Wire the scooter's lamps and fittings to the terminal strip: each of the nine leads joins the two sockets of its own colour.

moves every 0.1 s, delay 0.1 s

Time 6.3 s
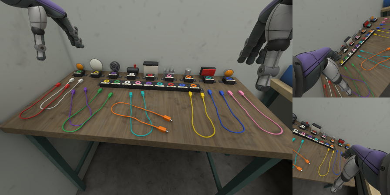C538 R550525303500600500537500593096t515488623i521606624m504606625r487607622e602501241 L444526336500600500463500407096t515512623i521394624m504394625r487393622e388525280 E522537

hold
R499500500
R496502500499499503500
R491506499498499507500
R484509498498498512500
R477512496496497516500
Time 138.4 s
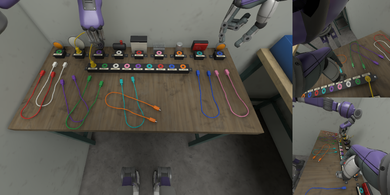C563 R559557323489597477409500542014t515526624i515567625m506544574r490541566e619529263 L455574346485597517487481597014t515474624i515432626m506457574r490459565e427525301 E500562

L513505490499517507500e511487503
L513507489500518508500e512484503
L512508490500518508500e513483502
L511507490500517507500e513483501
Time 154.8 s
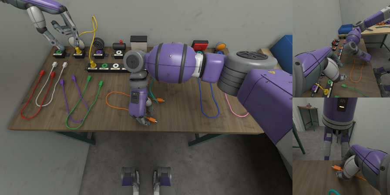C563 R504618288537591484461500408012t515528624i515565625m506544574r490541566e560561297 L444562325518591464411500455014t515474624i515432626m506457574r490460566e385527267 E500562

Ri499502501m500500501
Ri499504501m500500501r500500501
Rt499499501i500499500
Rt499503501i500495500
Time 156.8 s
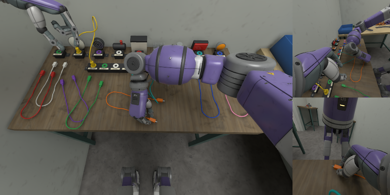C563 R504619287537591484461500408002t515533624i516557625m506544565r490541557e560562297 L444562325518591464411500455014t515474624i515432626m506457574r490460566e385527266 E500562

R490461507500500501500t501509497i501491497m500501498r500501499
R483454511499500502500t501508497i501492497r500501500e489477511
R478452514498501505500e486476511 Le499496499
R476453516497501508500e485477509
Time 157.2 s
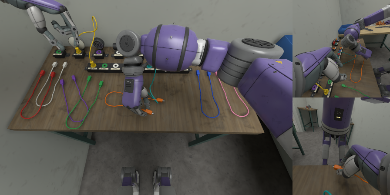C563 R499601291535592483461498408003t515533624i516557625m506545563r490543556e558555300 L444562325518591464411500455014t515474624i515432626m506457574r490460566e385527267 E500562

R476455518497502509500t501510497i501491497e486472509
R477455518497502510500t501509498i501492498e486472508
R477455518497503511500e486477506
R476454519498503511500
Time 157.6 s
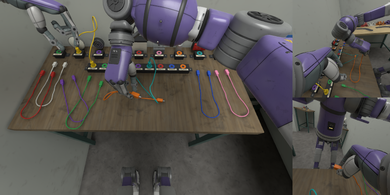C563 R488582298521595478459488409003t515533624i516558626m507545563r490543556e552544304 L444562325518591464411500455014t515474624i515432626m506457574r490460566e385526266 E500562

R479455517498503511500t501509497i502490496
R481453516498504512500t501508498i501491497
R484451514498505512500e493479502
R487449512498505512500t502511497i502490497e494477502
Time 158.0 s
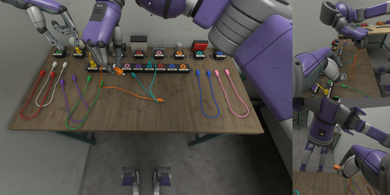C563 R479561305503597474457478412003t515533624i516557625m507545562r490543556e546536305 L444562325518591464411500455014t515474624i515432626m506457574r490460566e385526266 E500562

R489449510499505512500t501513496i502488495e496478501
R489448510500506513500t501515495i502486494e498479500
R489449509500506513500t502517494i503484493e497478500
R489448509500506512500t502519493i503483493
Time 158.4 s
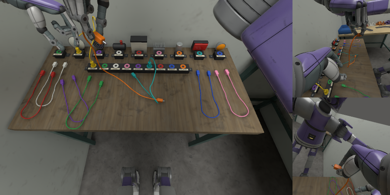C563 R473539310483595474455469416003t516533624i516557625m507545562r490543556e544526306 L444562325518591464411500455014t515474624i515432626m506457574r490460566e385526266 E500562

R490447507501507512500t502519493i503482492
R495450504501507512500
R513462494502507511500e529492500
R532476484503507511500e553509500
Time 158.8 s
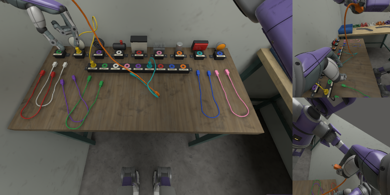C563 R470517312465591477453462420002t516534624i516557625m507545562r490543556e544517305 L444562325518591464411500455014t515474624i515432626m506457574r490460566e385526266 E500562

R545489477503507511500e563525497
R550498473503508510500e566530491
R551504473503508509500e565528484
R551505476504507508500e562525477
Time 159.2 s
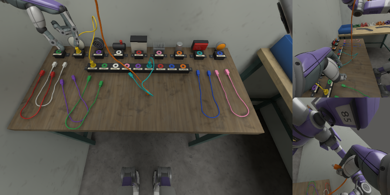C563 R488513302449585488450459424002t516534624i516557625m507545562r490543556e568524303 L444562325518591464411500455014t515474624i515432626m506457574r490460566e385526266 E500562

R553510484505506508500e557524472
R555515491505506507500e555525466
R554517496506506506500e550522462
R553518498506506505500e546519458
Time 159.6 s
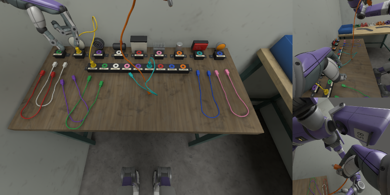C563 R510517297439579500447459426002t516534624i516557625m507545562r490543556e593535292 L444562325518591464411500455014t515474624i515432626m506457574r490460566e385526266 E500562

R553518498507506505500e542516454
R553518498507506504500e538510451
R552519498508505503500
R551523500508505502500
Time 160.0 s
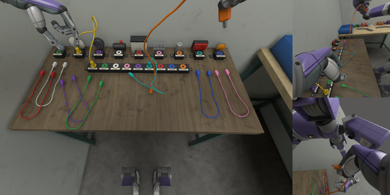C563 R532524297433573515443463427002t516534624i516557625m507545562r490543556e612541272 L444562325518591464411500455014t515474624i515432626m506457574r490460566e385526266 E500562

R541531507509505502500
R529540515509505502500e516500460
R518547521509505501500
R510549523509505500500
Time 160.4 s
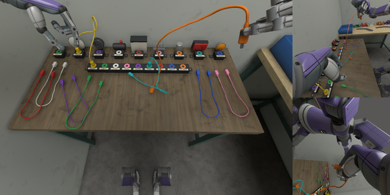C563 R547537302432567529439470427002t516534624i516557625m507545562r490543556e622542252 L444562325518591464411500455014t515474624i515432626m506457574r490460566e385526266 E500562

R507550524510505499500
R507549524510504499500
R507549524510503499500e497514497
R506549525509503499500
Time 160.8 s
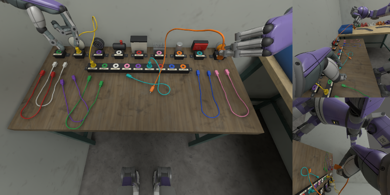C563 R551558313434562543434480427002t516534624i516557625m507545562r490543556e622547247 L444562325518591464411500455014t515474624i515432626m506457574r490460566e385526266 E500562

R505547526509504498500
R503547528509504498500
R499542532508503498500
R495540536507502498500
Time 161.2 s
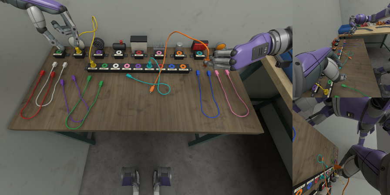C563 R553579325438557553431491429002t516534624i516557625m507545562r490543556e619557249 L444562325518591464411500455014t515474624i515432626m506457574r490460566e385526266 E500562

R492536540507502497500e478521527
R491533541506502497500e476517529
R492533540e473515531
R492533537502501499500e471512531
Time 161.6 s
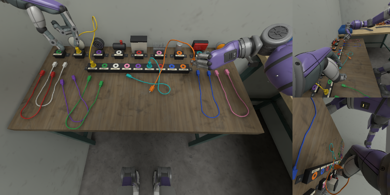C563 R549594342440554560429499429002t516534624i516557625m507545562r490543556e609567260 L444562325518591464411500455014t515474624i515432626m506457574r490460566e385526266 E500562

R494529529
R496524521
R499513511
R500503504t502516495i503484494
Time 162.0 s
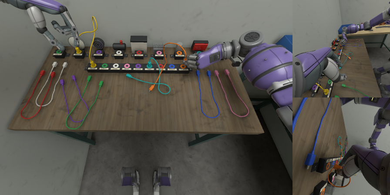C563 R547606353440553560429500430002t516534624i516557625m507545562r490543556e598571271 L444562325518591464411500455014t515474624i515432626m506457574r490460566e385526266 E500562

Rt501510497i502490497
R500500500t500508498i501492498
hold
Ri501491497
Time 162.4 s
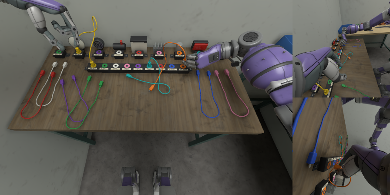C563 R547606353441553561429501430003t516533624i516558626m507545562r490543556e597571272 L444562325518591464411500455014t515474624i515432626m506457574r490460566e385526266 E500562

Rt501508498
hold
R500500500500500501500
R501504500501500505500
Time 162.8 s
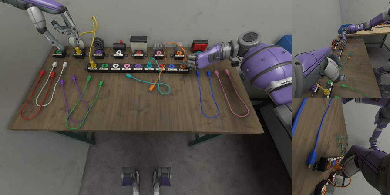C563 R547606353441553561429500430003t516533625i516557625m507545562r490543556e597571272 L444562325518591464411500455014t515474624i515432626m506457574r490460566e385526266 E500562

R501508501503500508500
R500508501502500506500
R499506500500500503500
R502505499498500501500
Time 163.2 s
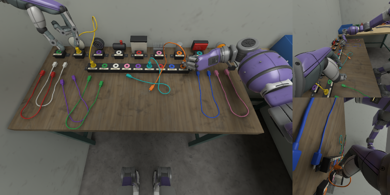C563 R547609354437547562429496430003t516533625i516557625m507545562r490543556e595573272 L444562325518591464411500455014t515474624i515432626m506457574r490460566e385526266 E500562

R503505498496500501500
R502503498496500500500
Rt502511496i502490496
Rt503513496i502488496
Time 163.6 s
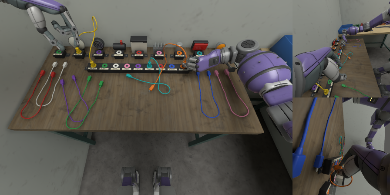C563 R548610353436549560429492430003t515533624i516557625m507545562r490543556e594574272 L444562325518591464411500455014t515474624i515432626m506457574r490460566e385526266 E500562

Rt503515495i502486495
Rt504516495i503484494
Rt504518494i503482493
Rt504519493i503481492
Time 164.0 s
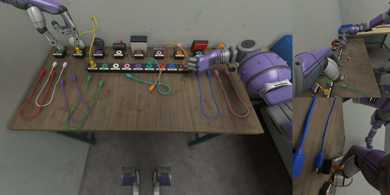C563 R548610353436549560429492430002t515534624i516557625m507545562r490543556e594573272 L444562325518591464411500455014t515474624i515432626m506457574r490460566e385526266 E500562

hold
R500501500499500500500t504523491i504478490
R500503501497500501500t506531486i507470484
R500505501496500501500t506532485i507469483
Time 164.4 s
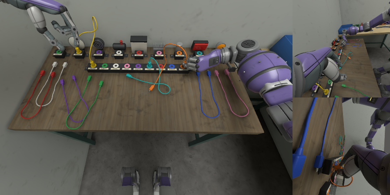C563 R548610353436549559429491430002t515534624i516557625m507545562r490543556e594573272 L444562325518591464411500455014t515474624i515432626m506457574r490460566e385526266 E500562

R500507501495500500500t506533485i506467482
R501508500494500500500
R501509501494500500500
R501508502494500500500
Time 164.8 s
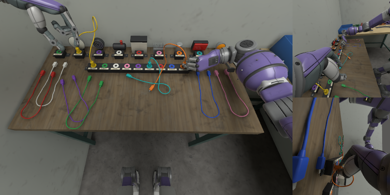C562 R548612353435552556429486431001t513535624i516557625m507545562r490543556e592573275 L444562325518591464411500455014t515474624i515432626m506457574r490460566e385526267 E500562

R502509502494500500500
R502510503494500500500t509531485
R502510503
R501509502498501499500t507530485
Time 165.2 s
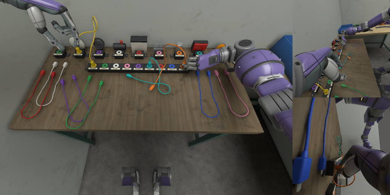C562 R549612354434554552430480432000t512538623i516559626m507545562r490543556e589572279 L444562325518592464411500455014t515474624i515432626m506457574r490460566e385526267 E500562

hold
hold
hold
R500503501t509526488i507466482 L510506500501499501500
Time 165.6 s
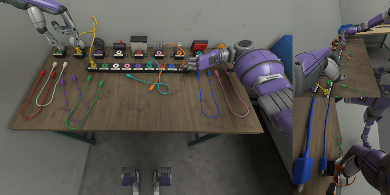C562 R549613354434554552430479432000t510539622i516560626m507545562r490543556e589572279 L444562325518591464411500455014t515474624i515432626m506457574r490460566e385526267 E500562

R500500500t507519492i505475489 L521512500503498502500t500497500i500503500
R500499500499500499500t502507498i501491498 L533519500507496505500t500495500i500506500
R501498501t499500500i500501500 L539524501510495508500
R502489499t499500500i500501500 L540528502512494510500t500499500i500503499
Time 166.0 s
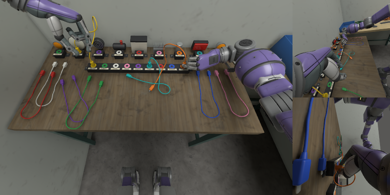C563 R549612353435556551429479432001t510537623i515561626m507545562r490543556e590572278 L454568325514595471413498451009t515470624i516436626m506457574r490460566e385527267 E500562

R504476497t499499499i500501499 L538530504513493510500t501492498i501508497m500499499r500500499
R507463495500501499500t500499499i500502499e523491487 L537532506513493509500t500499500i500502500m500499500r500500501e512500517
R508455492500502498500t502494501i500505500m500499503r500499503e527488484 L534534508513493509500t501493498i501508498m500500499r500500499
R508452490499506495500t503491502i499506500m500499504r500499505e531485479 L531536510514493509500t501488496i502512496m500500497r500500497
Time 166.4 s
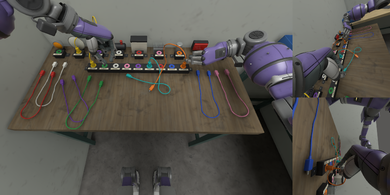C563 R551600352436557552428480433003t510536622i515563626m507545562r490543556e595570275 L469582328502599489418495442002t516466624i516441625m506456573r490460566e389528273 E500562

R507453488498509492500t504492502m500499508r500499505 L528538512514493509500t499502501i499496501m500500501r500500501
R506457486497511490500t503495501i500501500r500499505 L525541514514493509500r500500502
R505463486496512490500m500500503r500499505 L521542516513494508500t499507502r500500502
R504468487495513490500m500500502r500499504 L515545516512494507500
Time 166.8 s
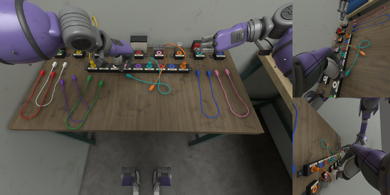C563 R554582347452566558417488445013t514527624i515568626m507544570r490541563e608562266 L480598334489599508425497434003t515466624i516440625m506456574r490460566e398532283 E500562

R503473486494513490500t501499500m500500502 L510545516510494506500i500499500
R503479485493512491500 L505538511506496504500
R503482484492513492500m500500502 L501529507
R503485483491513493500m500500502 L499519503
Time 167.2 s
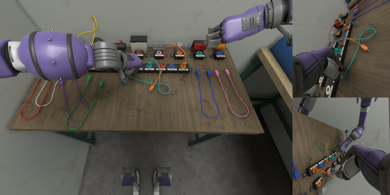C563 R557571341474577559407497462014t515526624i515567626m507543572r490541566e616553260 L484614339481597517429499429005t515467624i516439625m506456574r490460566e408545289 E500562

R503487481489512493500 L499513501
R504489479488511495500
R505489477488511496500
R505488478489508498500e507484491
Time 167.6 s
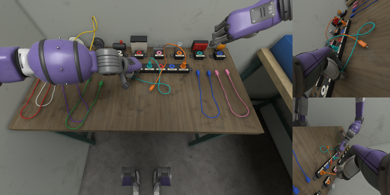C563 R559566332491587549402501480014t515526624i515567626m507543574r490541566e620546256 L484619340481597518429499429005t515468624i516439625m506456574r490460566e409548289 E500562

R505486481491505500500
R504491489495503501500
L500501500
hold
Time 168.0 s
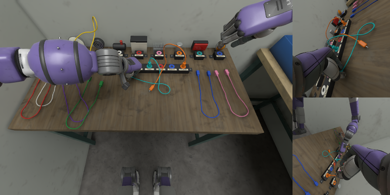C563 R561562325495591540401500487014t515526624i515567626m507543574r490541566e622541253 L484619340481597518429499429005t515468624i516439625m506456574r490460566e409548289 E500562

hold
hold
Lt500498500i500502500
Lt500496500i500504500
Lt500496500
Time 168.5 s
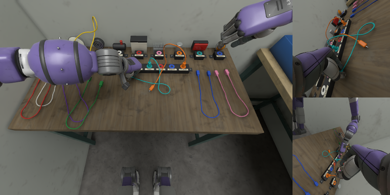C563 R561562325495591540401500487014t515526624i515567626m507543574r490541566e622541253 L484619340481597518429499429005t515467624i516439625m506456574r490460566e409548289 E500562

Lt500496500i500504500
Lt500496500i501505500
Lt500496500
Lt500495500i500501500
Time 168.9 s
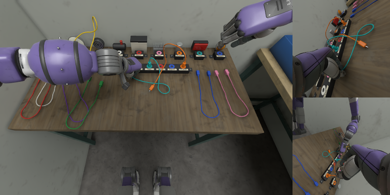C563 R561562325495591540401500487014t515526624i515567626m507543574r490541566e622541253 L484619340481597518429499429000t515463624i516444626m506456574r490460566e409548289 E500562

Lt500494498i501506498m500500499r500500499
Lt501488496i502513496m500500497r500500497
Lt501484494i503519493
Lm500500497r500500497
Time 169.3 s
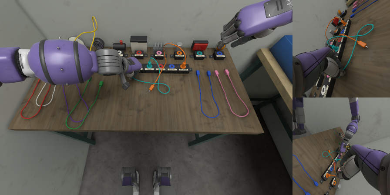C563 R561562325495591540401500487014t515526624i515567626m507543574r490541566e622541253 L484619340481597518429499429000t515461625i516445626m506456573r490460565e409548289 E500562

Lt501486495i502514495m500500497r500500497
Lt501491497i502509497m500500497r500500497
Lm500500497r500500497
Lm500500497r500499497
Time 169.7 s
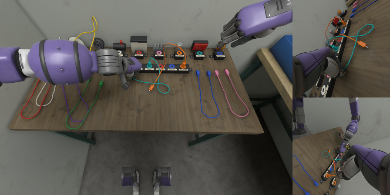C563 R561562325495591540401500487014t515526624i515567626m507543574r490541566e622541253 L484619340481597518429499429000t515462625i516446626m506456569r490460561e409548289 E500562

Lm500500497
hold
Lm500499497r500499498
L500499498500498500500
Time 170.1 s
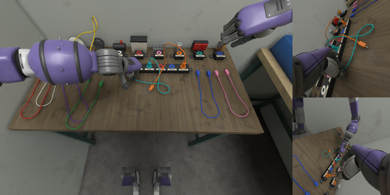C563 R561562325495591540401500487014t515526624i515567626m507543574r490541566e622541253 L484619340481597518429499429000t516462625i517446626m506456565r490459558e409548289 E500562

L500497496500496500500
L500496494500493499500
L500495492500491499500e500501500
L499496490500489500500e502502501
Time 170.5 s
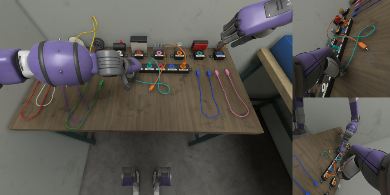C563 R561562325495591540401500487014t515526624i515567626m507543574r490541566e622541253 L484618338480597516435500424000t516462625i517446626m506455563r490458556e409549288 E500562

L499497489500488500500e503504501
L500499488500488500500
L500501488500489500500
L499503489500489500500
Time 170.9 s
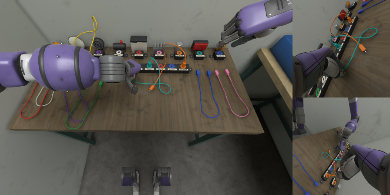C563 R561562325495591540401500487014t515526624i515567626m507543574r490541566e622541253 L483617333478597513449500414000t516462625i517446626m506455563r490458556e410550288 E500562

L499504491500490500500
L500504493500492500500
L500503495500495500500i501509497r500499500
L500502497500497500500t500494498i500505498m500500502r500500502
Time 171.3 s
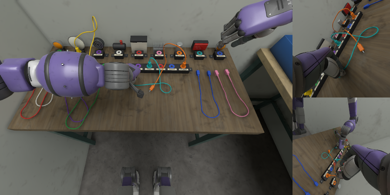C563 R561562325495591540401500487014t515526624i515567626m507543574r490541566e622541253 L483618329477597510461500408000t516462625i517446626m506455563r490458556e411554288 E500562

Lt500501499i499498499m500501503r500501505
Lt500505500i499494500m500501506r500501505
Lt500506500i499493500m500501508r500501506
Li499494500r500501505
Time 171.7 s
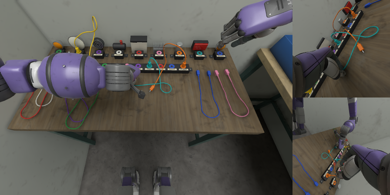C563 R561562325495591540401500487014t515526624i515567626m507543574r490541566e622541253 L483619329477597510463500407001t515465624i516442626m506456568r490459561e412555288 E500562

Li500497500m500501504r500501504
Li500499500m500500502
hold
L500497500
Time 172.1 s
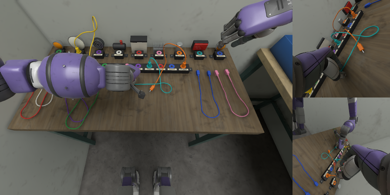C563 R561562325495591540401500487014t515526624i515567626m507543574r490541566e622541253 L483619329477597510463500407006t515468624i516438626m506457574r490460566e412555288 E500562

L500492500
L500482500
L500475500e498485504
L500481500
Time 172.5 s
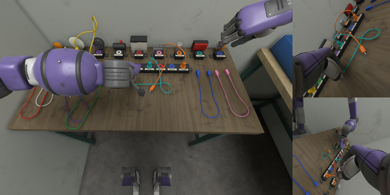C563 R561562325495591540401500487014t515526624i515567626m507543574r490541566e622541253 L483613329477597510462500407006t515468624i516438626m506456574r490460566e411553288 E500562

hold
L500500499
hold
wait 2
R491502500498502500500 L499489500499501501500t500505500i499495500
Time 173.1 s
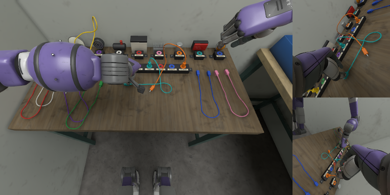C563 R561562325495591540401500487014t515526624i515567626m507543574r490541566e622541253 L483610329477597510463500407006t515468624i516438626m506456574r490460566e411550289 E500562

R482504501497505500500 L497478499499503501500t500506500i499494500
R477505502494510500500 L494470499499508501500
R477505502491514500500 L492468498497514501500t500502500i500498500
R477505501490515500500 L490468498496517501500
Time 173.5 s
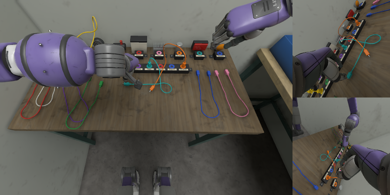C563 R555564326498593536400500495014t515526624i515567626m507543574r490541566e620543257 L482602328476597510457499410014t515473624i515433626m506456575r490460566e408546289 E500562

R478506502490516500500 L489468497496517500500e478473488
R478506502490517501500 L488469497496517499500
R478506501490517502500 L487469497495517498500
R478506502491516503500 L485469497494516496500
